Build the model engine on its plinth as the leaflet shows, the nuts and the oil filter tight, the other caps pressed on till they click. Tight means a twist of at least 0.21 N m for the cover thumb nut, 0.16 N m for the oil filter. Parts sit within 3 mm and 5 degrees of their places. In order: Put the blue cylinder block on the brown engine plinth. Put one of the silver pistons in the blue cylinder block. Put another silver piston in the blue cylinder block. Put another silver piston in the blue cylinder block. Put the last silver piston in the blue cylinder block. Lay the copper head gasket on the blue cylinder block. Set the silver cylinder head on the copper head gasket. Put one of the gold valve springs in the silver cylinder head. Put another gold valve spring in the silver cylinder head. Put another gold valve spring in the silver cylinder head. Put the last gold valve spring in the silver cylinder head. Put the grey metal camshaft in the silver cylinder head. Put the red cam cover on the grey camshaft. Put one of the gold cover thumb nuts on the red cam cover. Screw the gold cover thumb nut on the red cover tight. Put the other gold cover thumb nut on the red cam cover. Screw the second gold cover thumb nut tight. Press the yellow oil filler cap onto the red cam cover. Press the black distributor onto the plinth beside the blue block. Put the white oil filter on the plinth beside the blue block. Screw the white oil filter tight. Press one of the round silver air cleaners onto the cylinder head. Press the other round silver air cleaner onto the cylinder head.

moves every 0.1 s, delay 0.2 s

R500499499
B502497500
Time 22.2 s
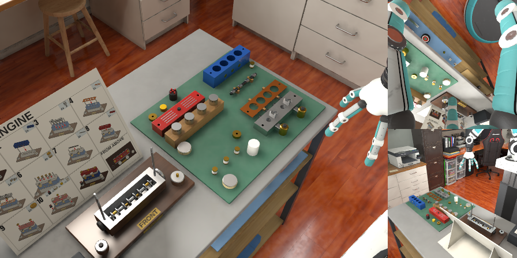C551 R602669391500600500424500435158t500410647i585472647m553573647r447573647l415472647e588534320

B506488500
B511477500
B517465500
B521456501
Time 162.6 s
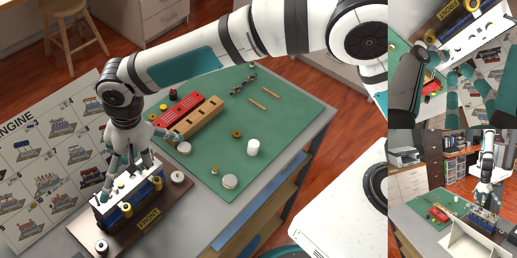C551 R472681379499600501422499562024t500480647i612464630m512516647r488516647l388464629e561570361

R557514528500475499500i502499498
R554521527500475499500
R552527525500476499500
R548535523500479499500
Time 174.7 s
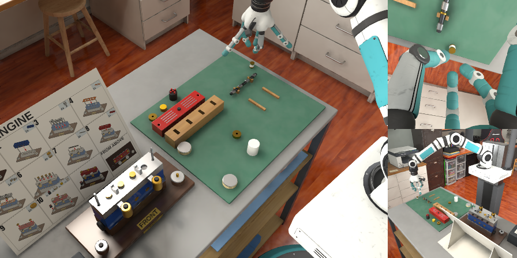C551 R554712514500600499482501598023t500480647i611464631m511516647r488516647l388464630e583605427

hold
hold
hold
hold
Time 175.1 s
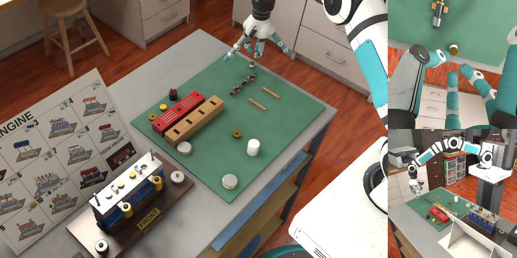C551 R554716515500600500484500599023t500480647i611464631m511516647r488516647l388464630e583607428

hold
R499499498
hold
R499499498
hold
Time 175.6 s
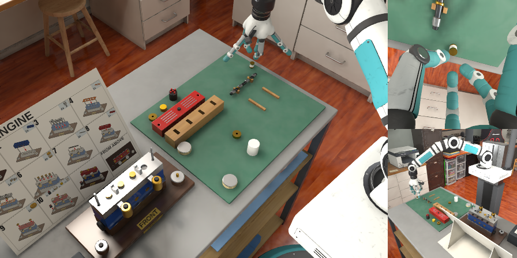C551 R554716515500600500484500599023t500480647i611464631m511516647r488516647l388464630e583607428

hold
R501509500
R501520501
R501524500
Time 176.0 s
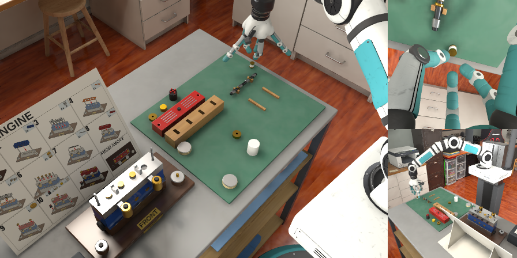C551 R554717515500600500484500599023t500480647i611464631m511516647r488516647l388464630e583608429

R500521500
R500516499
R501512498
R501505499
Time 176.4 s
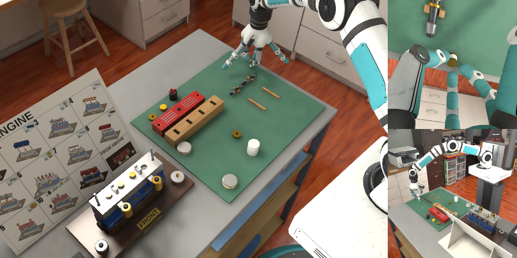C551 R554727515500600500484500599023t500480647i611464631m511516647r488516647l388464630e582614431

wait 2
Rt500502500m499498500r501498500l499500499
Rt500505500m497496500r503495500
Rm497496500
Rt500505500m496495499r504495499
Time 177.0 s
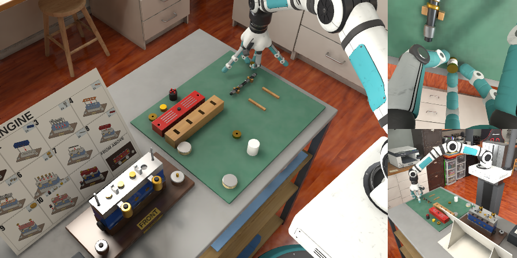C551 R554728515500600500484500599020t500482647i611464631m511514647r489515647l389464631e582615431

Rt500505500m496495499r504495499
Rt500500499m499499499r501498499
Rt500503498i500500499m498497498r502497498l499500499
Ri498501502l501500501
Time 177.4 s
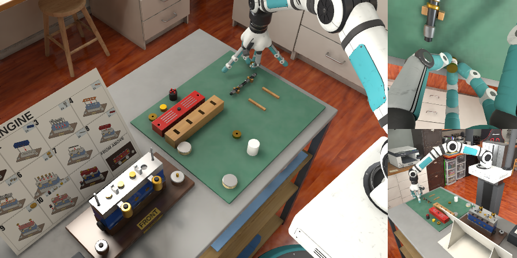C551 R554728515500600500484500599012t500486648i611464631m508511647r492511648l389464631e582614431

Rt500505498i497501502l502501502
Ri498501501l502501502
hold
Ri495502504r503497498l502500501
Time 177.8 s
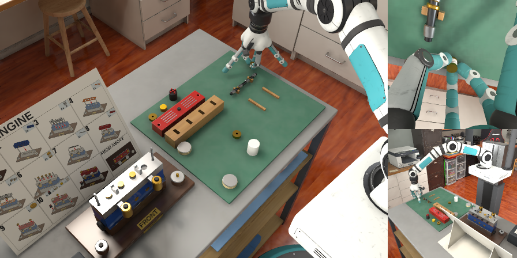C551 R554728515500600500484500599012t500485647i608465634m508511647r492511647l391465633e582615431

Ri496501503
R500497499
R500489498i498501502l504501503
R499478497
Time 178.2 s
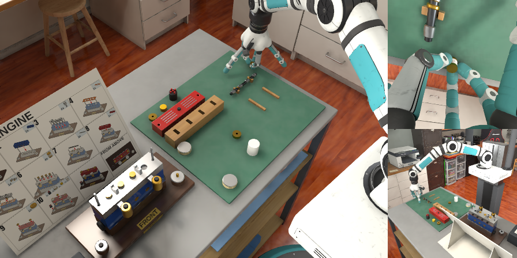C551 R554728515500600500484500599012t500486647i604466637m508511647r492511647l394465635e582614431

R495463491501499500500
R490454483500498500500
R484451473500497500500
R479454465500496500500
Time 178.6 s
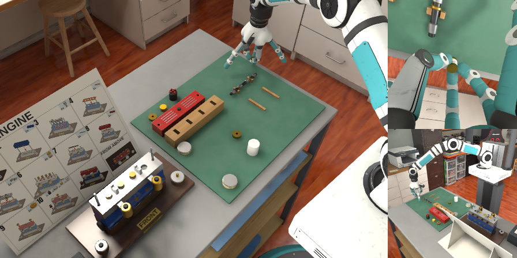C551 R551714512500600501483499598012t500486647i602467638m508511647r492511647l397466638e582603426

R474458459500495500500
R472464456499494500500
R470469453499494500500
R469472452499494500500
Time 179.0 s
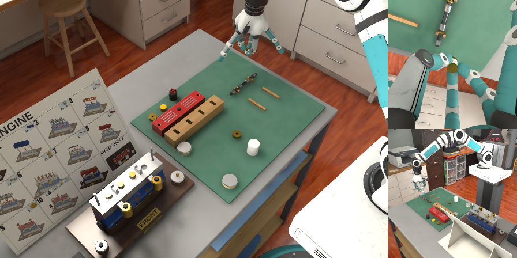C551 R541697495500600501475499597012t500486647i602467638m508511647r492511647l398466638e580586413

R469475451499494500500
R469478450499494500500
R468481449499494500500
R467483448500494500500
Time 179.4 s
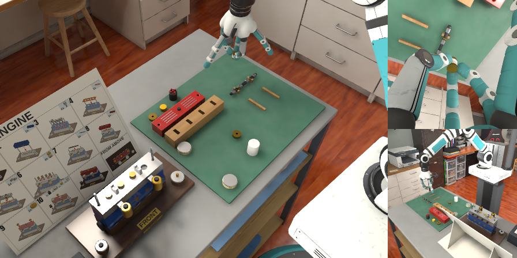C551 R527686474500600501467499594012t500486647i602467638m508511647r492511647l398466638e577575398

R467484448500494500500
R468486448499494500500
R468488448499494501500
R467489449499494501500
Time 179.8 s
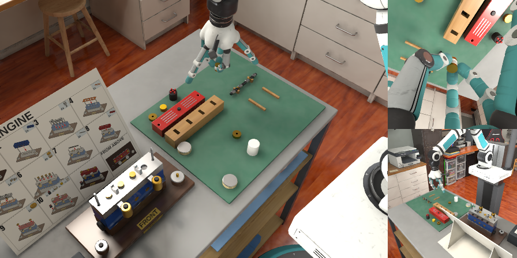C551 R514680454500600501459499591012t500486647i602467638m508511647r492511647l398466638e575569386

R467490448499493500500
R468492448499493500500
R468494448499494500500
R467496448499494501500
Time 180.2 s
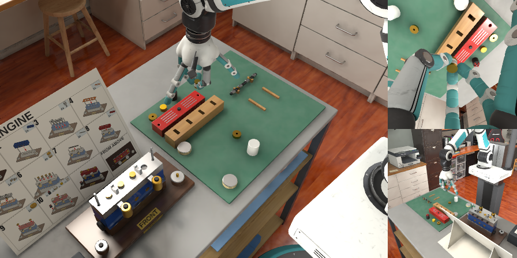C551 R497676429500600501450499586012t500486647i602467638m508511647r492511647l398466638e573567376

R467498447500493501500
R467500447500493500500
R467503448499494500500
R468507450499494501500
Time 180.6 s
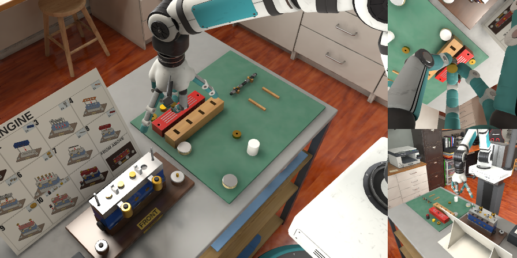C551 R482675406500600501441499581012t500486647i602467638m508511647r492511647l398466638e567568369

R474514457
R480520466500498501500
R489528481499498501500
R497533494499497500500
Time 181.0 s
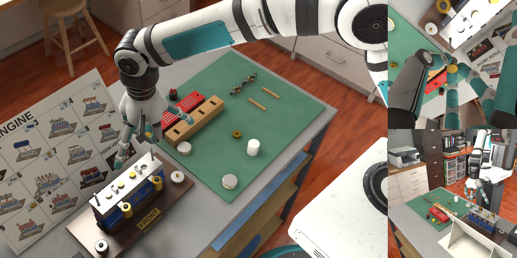C551 R471680389500600501437499578012t500486647i602467638m508511647r492511647l398466638e559572364

R502529500i500500499r501496498l501501500
R502521500
R502510500
hold
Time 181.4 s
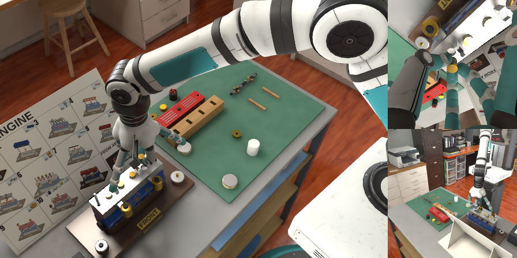C551 R469693385500600500435500576012t500486647i601467638m508511647r491511647l399467638e553576365

hold
Ri500500501r503497499
hold
R502499500
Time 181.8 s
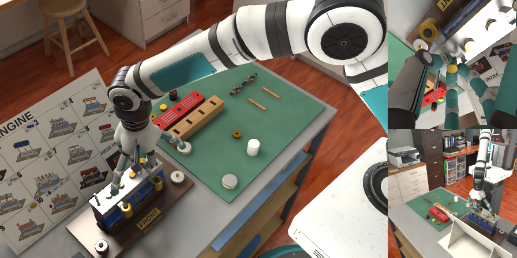C551 R469694385500600500435500576012t500486647i603467637m508511647r491511647l399467638e553576365

R503499501
hold
Ri501500499m499497499r502497498
hold
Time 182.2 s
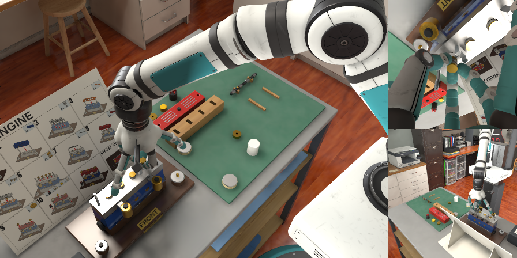C551 R469694386500600500435500576012t500486647i602467638m508511647r492511648l399467638e553576365

hold
Ri499500500m498497498
R501501499
R501503499
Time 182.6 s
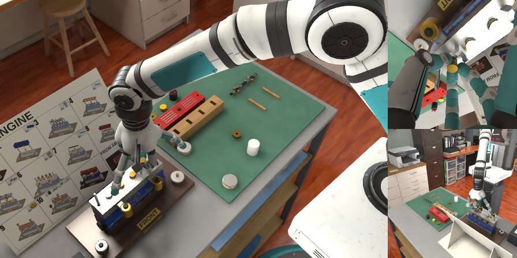C551 R469695386500600500435500576012t500486647i602467638m508511647r492511647l399467638e553576365

R501503499
R502503500
R502503500
R501503500
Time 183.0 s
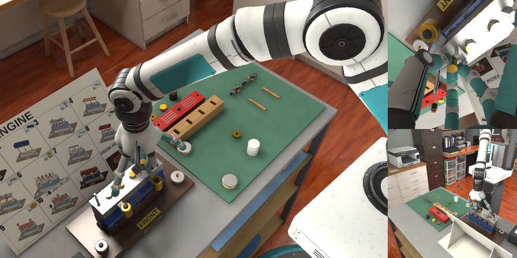C551 R469696386500600500435500576012t500486647i601467638m508511647r492511647l399467638e552577366

R501504500
R502503500
hold
hold
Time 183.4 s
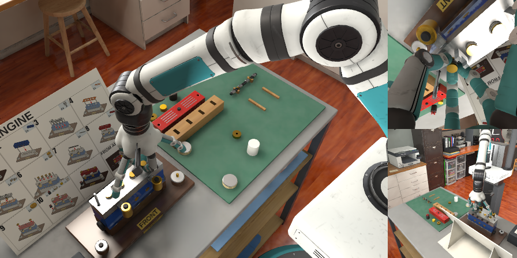C551 R469698386500600500435500576012t500486647i601467638m508511647r492511647l399467638e551578366

Rt500503498m499498499
Rt500501500m500499500r501499500
Rt500499500m500501500r500501500
Rm500501500r499501500
Rm501501500
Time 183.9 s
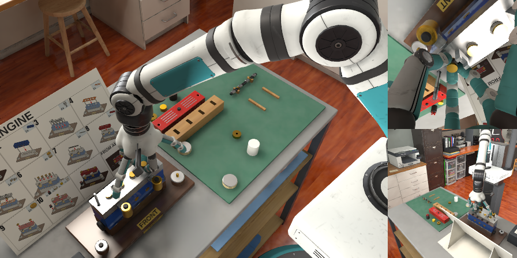C551 R469698386500600500435500576013t500484647i601467638m509512647r492511648l399467638e551578366

Rt500499500m501501500r499501500
Rt500497500m502503500r498503500
hold
Rt500499500i502499499r498503500l498499499
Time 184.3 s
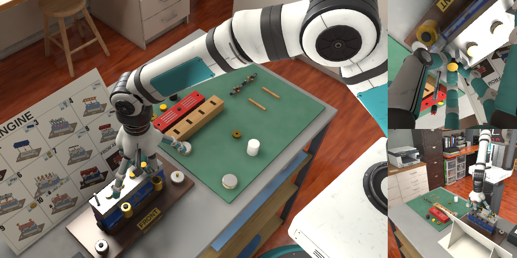C551 R469698386500600500435500576018t500482647i601467638m510514647r490513647l399467638e551578366

Ri507498495l493498495
R501497500i508497494l493497495
R501488500i507497494r500500499l493497494
R501479499i505498496m500500499l495498496
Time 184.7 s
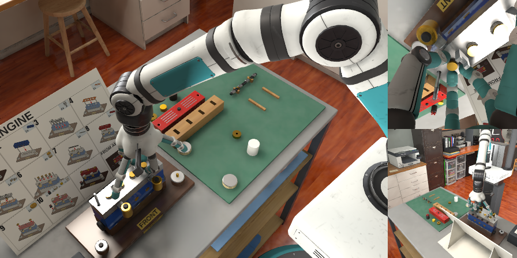C551 R469698386500600500435500576021t500482647i608465633m511515647r489515647l392465633e551578366

R502476499i503499497l496499497
R502479500
R501486500
hold
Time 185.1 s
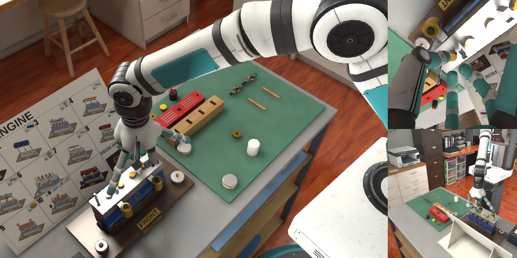C551 R469689385500600500435500576020t500482647i610464631m511515646r489515646l387463629e555574365

R501499500i502499498
Ri502499498
R502498500t500499499
R502490500
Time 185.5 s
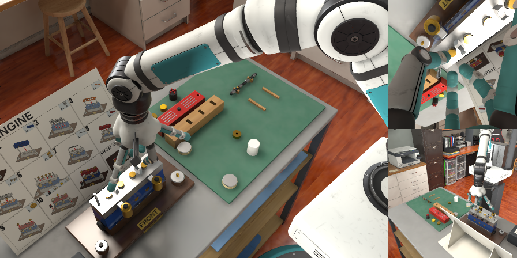C551 R469688385500600500435500576020t500482647i608465634m511515646r489515646l387463629e555574365

R503482501t500499500
R507480508
R514484517
R523490531500499500500
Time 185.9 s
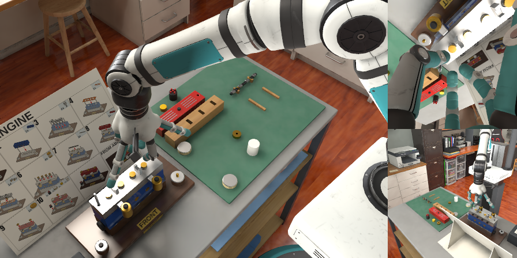C551 R471682388500600500435500576021t500481647i608465634m511515646r489515646l387463630e558572365

R531494542
R536498549500499500500
R538501551500498500500
R538503551
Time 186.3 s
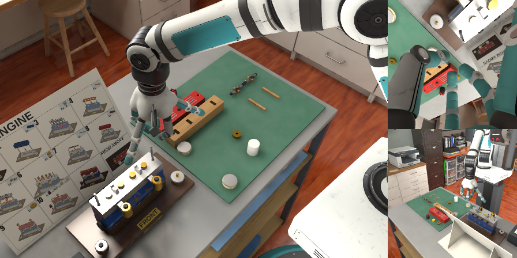C551 R484680406499600500433500575021t500481647i608465634m511515646r489515646l387463630e565569370

R538505550501499500500
R538507551501498500500
R538508551
R537510551500499499500
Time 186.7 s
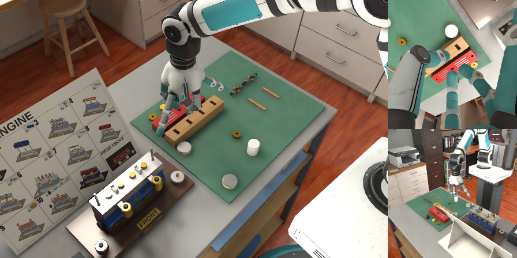C551 R500683429499600500431500573021t500481647i608465634m511515646r489515646l387463630e571568377

R537511550501498499500
R537513550501498500500
R537514550
R537516549500499500500
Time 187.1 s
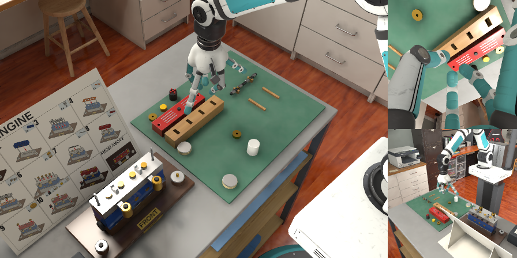C551 R513688448499600500430500571021t500481647i608465634m511515646r489515646l387463630e574570387

R536518549
R535522548501499500500
R534525547
R533529544
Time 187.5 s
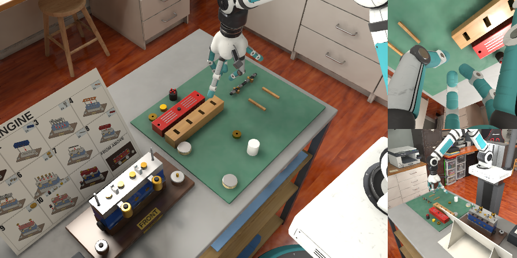C551 R530698472499600499429500570021t500481647i608465634m511515646r489515646l387463630e576577399

R531534541
R525538533
R518539524
R510532513501498500500
